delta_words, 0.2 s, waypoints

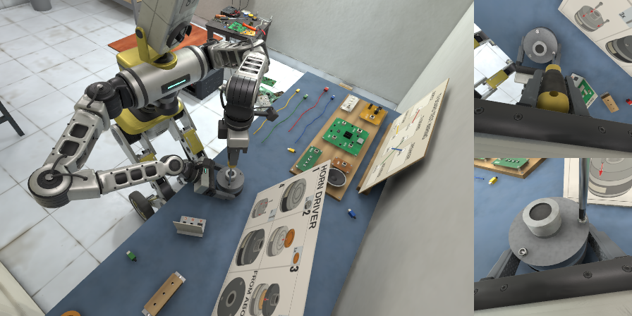R 48 732 494, 86 50 8, 9 1 -100, 92. L 44 542 458, 0 100 0, 6 0 -100, 33. Base. Camera 1538, 8 77 64, 99 -10 0

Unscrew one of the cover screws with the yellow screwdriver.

R right 1 down 1 tipaway 0 close 4 L right 1 cw 30 close 15 B500500500
